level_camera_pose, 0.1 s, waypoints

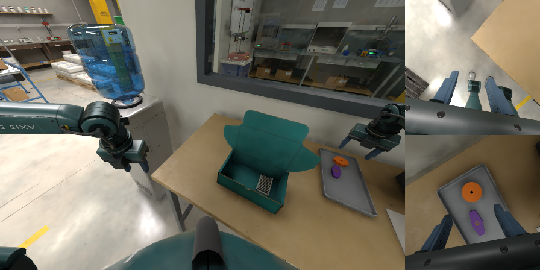R 636 413 390, 19 97 18, 69 0 -73, 74. L -213 365 267, -1 99 14, 100 1 -3, 50. Base. Head 2 40. Camera 527, 0 64 77, 100 0 0
R659603347519597518569500427074 L447591317499599514600501497050 B500500500 E500500

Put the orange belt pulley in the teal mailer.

R662604351520596519568500427074 B501500500
